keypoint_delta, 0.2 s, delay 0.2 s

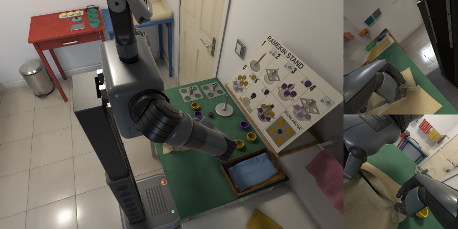R 106 1105 790, 1 100 1, -31 0 95, 13, tips 17 32 124, 25 62 125, 6 61 125, -14 62 121. L -43 1108 743, 0 100 -1, -30 1 96, 13, tips 17 -32 123, 25 -61 124, 6 -61 124, -14 -62 121. Base. Camera 1148, -1 77 64, 100 1 0

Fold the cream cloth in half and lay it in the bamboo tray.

R500500500502500492497500508t500496499i500504500m500505500r499505500 L500499500497500509503500491t500505501i500495500m500495500r500496500
